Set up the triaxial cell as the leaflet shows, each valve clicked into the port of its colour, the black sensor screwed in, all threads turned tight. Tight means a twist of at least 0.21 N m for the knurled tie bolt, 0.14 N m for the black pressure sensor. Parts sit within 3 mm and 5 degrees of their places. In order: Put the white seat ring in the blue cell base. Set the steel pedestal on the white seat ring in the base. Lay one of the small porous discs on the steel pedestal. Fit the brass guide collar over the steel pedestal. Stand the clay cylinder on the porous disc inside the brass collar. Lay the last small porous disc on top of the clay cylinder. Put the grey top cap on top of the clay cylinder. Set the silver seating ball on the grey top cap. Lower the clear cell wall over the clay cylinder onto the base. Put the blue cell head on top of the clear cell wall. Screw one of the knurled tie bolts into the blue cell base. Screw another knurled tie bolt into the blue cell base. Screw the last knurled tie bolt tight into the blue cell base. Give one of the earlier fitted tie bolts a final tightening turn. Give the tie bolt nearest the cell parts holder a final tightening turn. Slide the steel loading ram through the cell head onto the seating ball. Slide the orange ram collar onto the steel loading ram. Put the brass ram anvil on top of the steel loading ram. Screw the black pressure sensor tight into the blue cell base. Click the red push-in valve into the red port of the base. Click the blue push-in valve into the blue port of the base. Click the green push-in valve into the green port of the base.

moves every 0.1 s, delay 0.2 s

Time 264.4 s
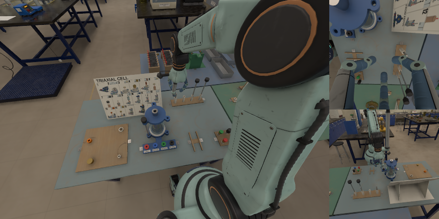C555 R521612367499600500518500598043t500470647i525514647m474514647e542515290

R537504537501458499500
R537503536501458499500
R538503536501458500500
R538504536501458500500
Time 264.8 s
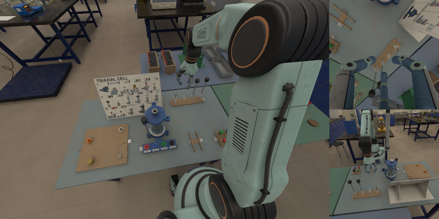C555 R537613383499600500456499590043t500470647i525514647m474514647e546522302

R536505535501460500500
R530506530501466500500
R523506523501474499500
R515506515501482499500
